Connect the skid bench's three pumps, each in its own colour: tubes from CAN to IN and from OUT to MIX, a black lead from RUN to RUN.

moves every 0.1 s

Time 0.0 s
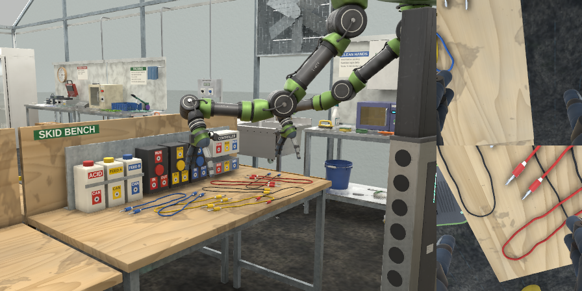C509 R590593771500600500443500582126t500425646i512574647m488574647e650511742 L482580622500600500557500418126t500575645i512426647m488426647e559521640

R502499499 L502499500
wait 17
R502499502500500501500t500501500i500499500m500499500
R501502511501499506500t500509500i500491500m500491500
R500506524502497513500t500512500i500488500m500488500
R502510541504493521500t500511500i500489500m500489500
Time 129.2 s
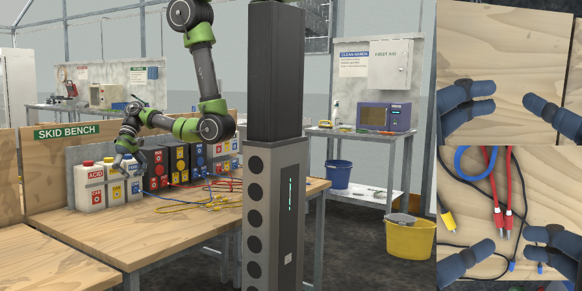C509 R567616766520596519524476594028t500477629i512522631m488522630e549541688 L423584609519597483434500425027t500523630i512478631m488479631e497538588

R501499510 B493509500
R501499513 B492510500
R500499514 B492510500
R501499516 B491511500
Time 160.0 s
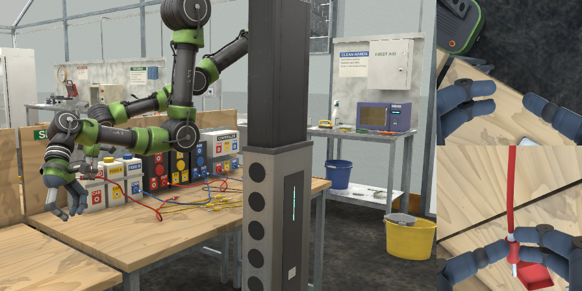C509 R384585603482598494547503412005t500492625i512513630m488516630e476500625 L406585501525597493472500404027t500523630i512478631m488479631e469541569

R504499505500501501500 B501500505
R504498507500502501500 B502499508
R504499509500502500500 B503499510
R504499511500503500500 B504499511
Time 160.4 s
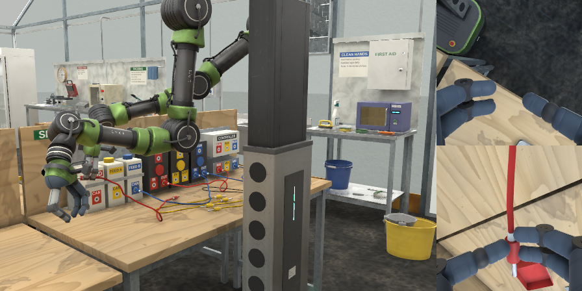C509 R384585603482598494548503412005t500492625i512513630m488516630e478504626 L408584498525597494475500403027t500523630i512478631m488479631e469541569

R504498512500503500500 B504500513
R506499513500504500500 B504499515
R506499514500504500500 B505499517
R507499515500504500500 B506499518
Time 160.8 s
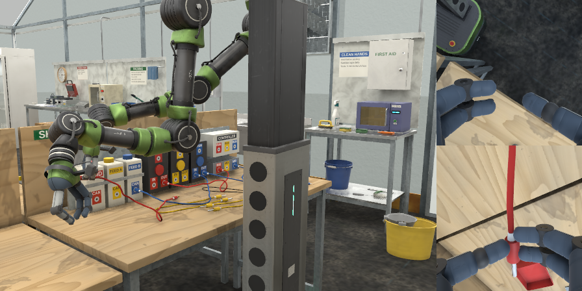C509 R384585602482598494548503412005t500492625i512513630m488516630e478508628 L412585495526597495479500402027t500523630i512478631m488479631e469541568

R507499518500504500500 B506499519
R506499519500505500500 B506499520
R507499520500505500500 B506499522
R507499520500505500500 B507499523
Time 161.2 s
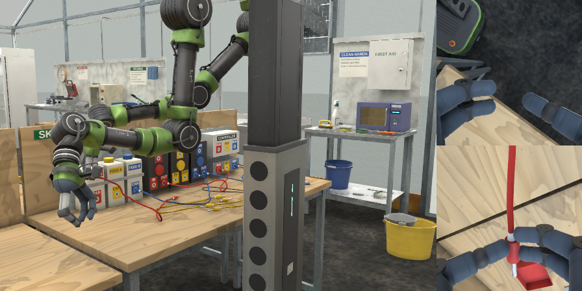C509 R384585602482598494548503412005t500492625i512513630m488516630e477513631 L417584490526597496485500401027t500523630i512478631m488479631e470541566

R507499520500506500500 B507499523
R507499521500506500500 B507499524
R507499522500506500500 B507498524
R508499522501506500500 B507498524
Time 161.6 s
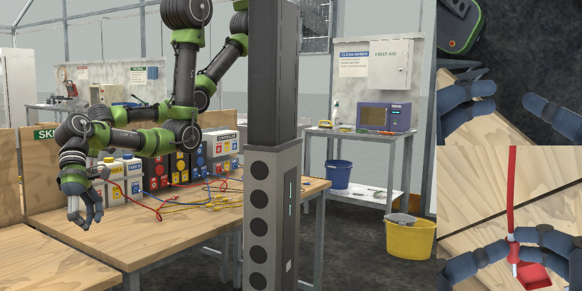C509 R384585602482598494548503412005t500492625i512513630m488516630e476517634 L423585485526597498493500400027t500523630i512478631m488479631e470541565

R508499522500506501500 B507499524
R508499522500506500500 B507499524
R507499521500505500500 B507499524
R507499520500505500500 B507499523
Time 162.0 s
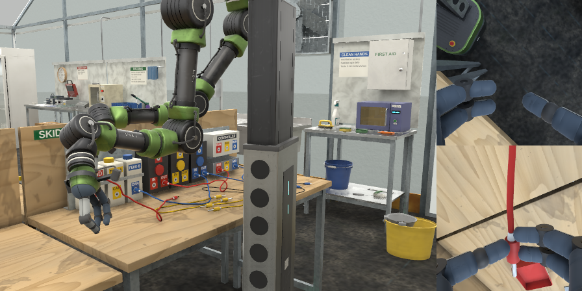C509 R384584602482598494548503412005t500492625i512513630m488516630e475521637 L430584480526597500500500400027t500523630i512478631m488479631e471541563

R507499520500505500500 B507499522
R507499520500505500500 B507498521
R506499519500505500500 B506499520
R506500518500505500500 B505499519
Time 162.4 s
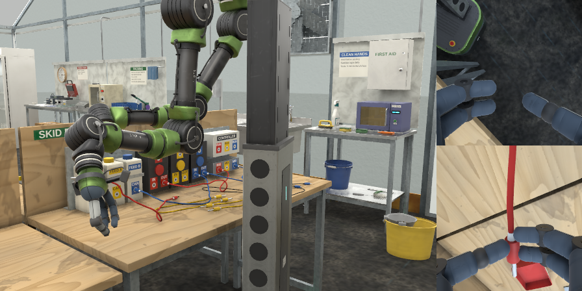C509 R384584602482598493548503412005t500492625i512513630m488516630e474525640 L436584476526597502506500400027t500523630i512478631m488479631e472541562

R506499516500505500500 B505499517
R506499514501504500500 B505499516
R504499513500503500500 B504499514
R504500512500503500500 B503499512
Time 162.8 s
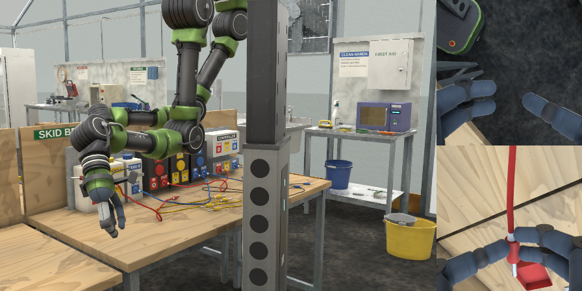C509 R384585602482598494548503412005t500492625i512513630m488516630e472527641 L441585474526597503511500401027t500523630i512478631m488479631e473541561

R504500511 B503499510
R504499509500502500500 B503500509
R503498506 B502500507
R502499504500502500500 B501500504
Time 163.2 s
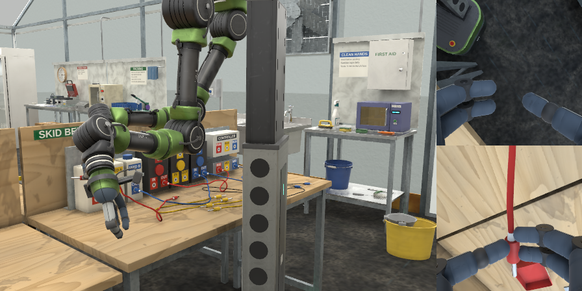C509 R384584602482598494548503412005t500492625i512513630m488516630e472528643 L443584473526597503513500401027t500523630i512478631m488479631e473541560

B501500502
hold
hold
R502500502
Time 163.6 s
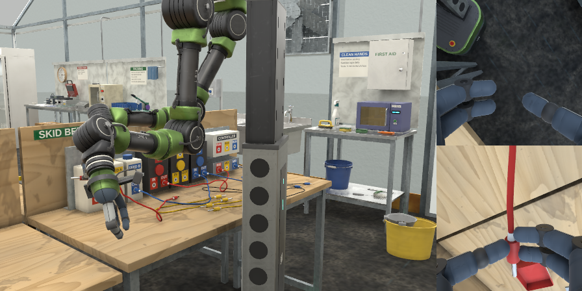C509 R384585602482598494547503412005t500492625i512513630m488516630e471528643 L443585472526597504513500401027t500523630i512478631m488479631e473541560

R503503507
R505507514500501500500
R509516527499505499500
R513523539497511499500
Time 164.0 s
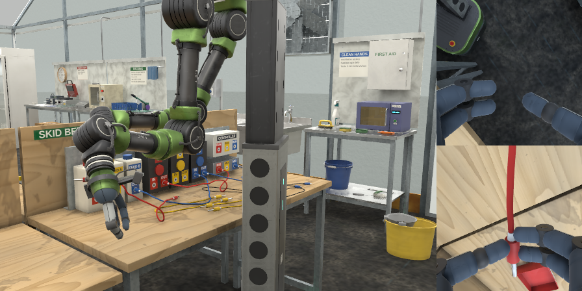C509 R386588608483598494544502410005t500492625i512513630m488516630e473530645 L443585472526597504513500401027t500523630i512478631m488479631e473541560

R515528546494521497500
R515528546492529497500
R513526542491534497500
R513524539490536497500
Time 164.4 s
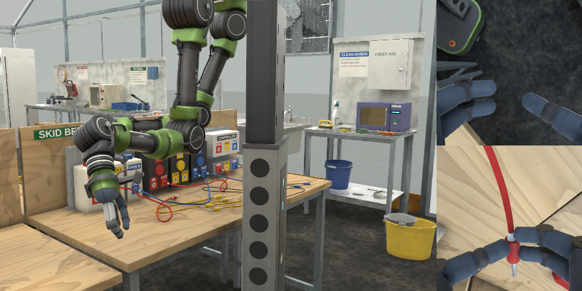C509 R391598624483598490511492401005t500492625i512513630m488516630e477533653 L443584473526597503513500401027t500523630i512478631m488479631e473541560

R512523537490536498500
R513523537490536499500
R513525537490536501500
R512527538490536502500
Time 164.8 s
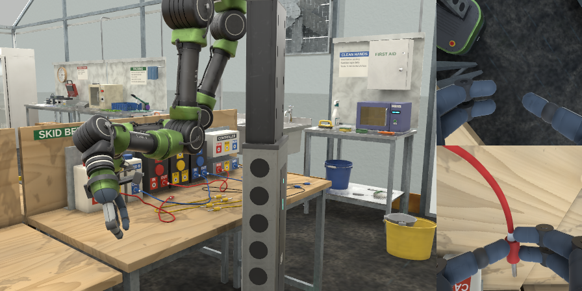C509 R394607636478597486467479408005t500492625i512513630m488516630e479535659 L443585472526597504513500401027t500523630i512478631m488479631e473541560

R506531539490534503500
R499534540491530503500
R489532536494520502500
R484528530498510501500
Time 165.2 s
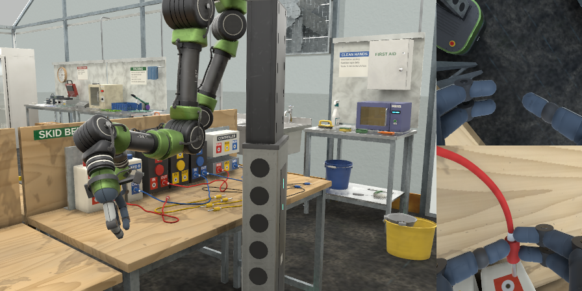C509 R393619650471595485440470426005t500492625i512512630m488516630e480536665 L443584473526597503513500401027t500523630i512478631m488479631e473541560

R483520521
R487514514500501501500
R493506508
R498502504
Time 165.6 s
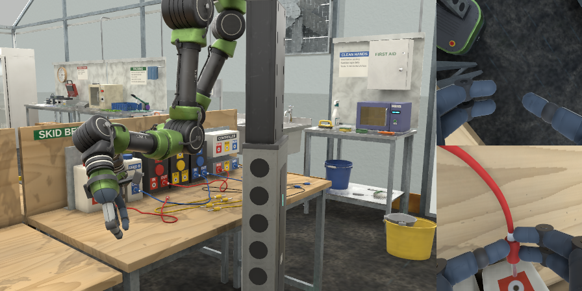C509 R388624654470594485439469427005t500492625i512512630m488516630e473534665 L443585472526597504513500401027t500523630i512478631m488479631e473541560

hold
hold
hold
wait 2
R501499501
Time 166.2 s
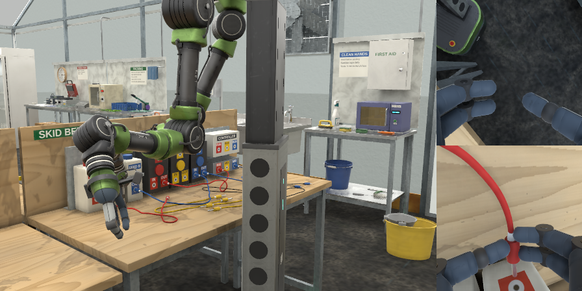C509 R388624655470594485439469427005t500492625i512512630m488516630e473534665 L443585472526597504513500401027t500523630i512478631m488479631e473541560

hold
hold
R496499506499500499500
R491499510498501498500
R486498513498501498500
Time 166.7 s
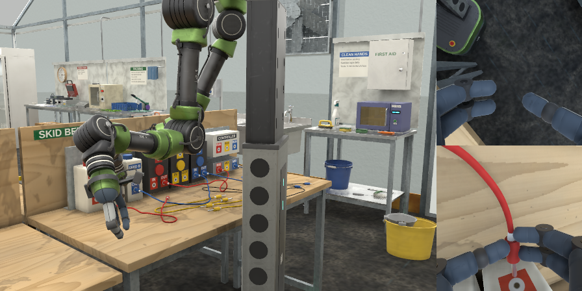C509 R387624656471594485439469427005t500492625i512512630m488516630e471533666 L443584472526597504513500401027t500523630i512478631m488479631e473541560

R486498512
R488499511500500499500
R491499509
R495499506
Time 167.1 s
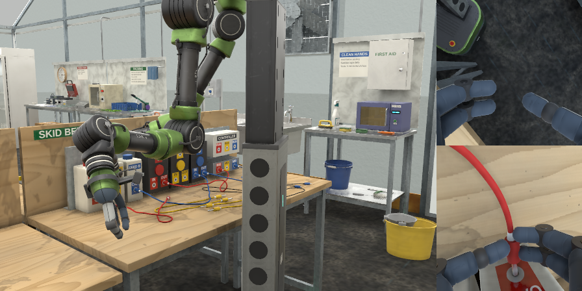C509 R382624660472595484438470427005t500492625i512512630m488516630e465530666 L443585472526597504513500401027t500523630i512478631m488479631e473541560

hold
hold
hold
hold
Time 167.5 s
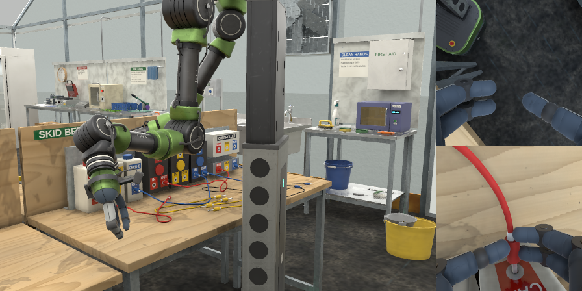C509 R381624660473595484438470427005t500492625i512512630m488516630e464529666 L443585472526597504513500401027t500523630i512478631m488479631e473541560

R496498505
R492498509
R489498511
R486498513
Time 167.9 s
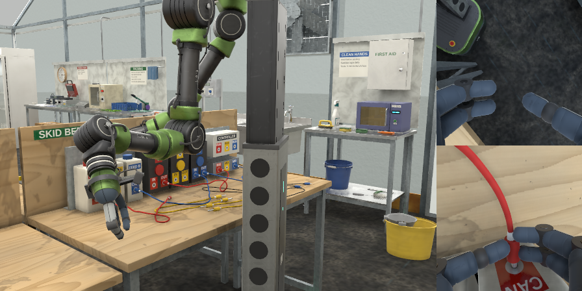C509 R380623662473595484438470427005t500492625i512512630m488516630e462528667 L444585472526597504513500401027t500523630i512478631m488479631e473541560

R487499513
R485498515500501501500
R483498516
R482498516
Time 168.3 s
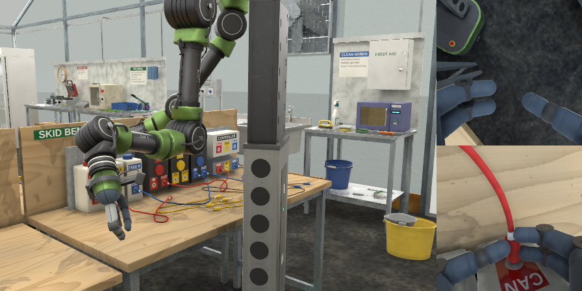C509 R378623664473595484439470427005t500492625i512513630m488516630e458526667 L445585471525597504513500401027t500523630i512478631m488479631e473541560

R483498515
R487498512
hold
hold
